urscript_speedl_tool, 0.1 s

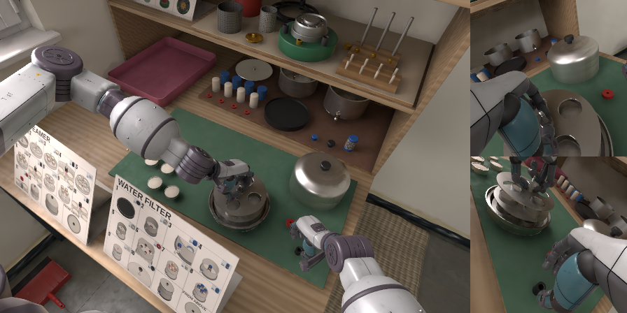R 238 853 345, -1 100 0, -19 0 98, 38, tips 21 29 153, 34 87 154, 9 87 155. L 46 815 513, 20 97 -12, -65 4 -76, 7, tips 25 -38 133, 27 -75 136, 8 -56 79. Base. Camera 926, 3 77 63, 100 -3 0

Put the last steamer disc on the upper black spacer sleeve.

speedl(in_tool([0.000, 0.000, 0.000, 0.00, 0.00, 0.00]), a=5) # right
rq_move(172) # right
set_thumb([0.000, 0.000, 0.000]) # right
set_index([0.000, 0.000, 0.000]) # right
set_middle([0.000, 0.000, 0.000]) # right
speedl(in_tool([-0.003, -0.002, 0.010, 0.00, 0.00, 0.00]), a=5) # left
rq_move(255) # left
set_thumb([0.000, 0.000, 0.000]) # left
set_index([0.000, 0.000, 0.000]) # left
set_middle([0.000, 0.000, 0.000]) # left
set_base([0.000, 0.000, 0.00])
